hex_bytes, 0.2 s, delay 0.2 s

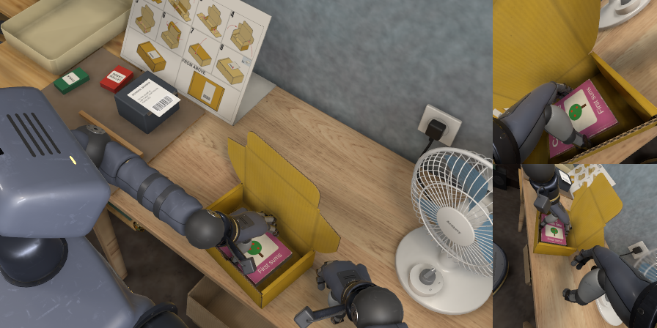R 160 971 413, 0 100 0, -17 0 98, 50, tips 15 14 124, 23 80 125, 7 79 125, -10 40 66, -21 39 59. L 21 1091 583, 3 100 2, -75 3 -66, 96, tips 15 12 123, 21 -109 122, 4 -109 124, -13 -109 121, -28 -102 104. Base. Camera 1116, 0 80 60, 100 -1 0

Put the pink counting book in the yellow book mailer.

8008008008008008007888008008008008008008008008008008008008008008008077B77F77F780A74B0CA800800800800800800800800800800800800800800800800800800
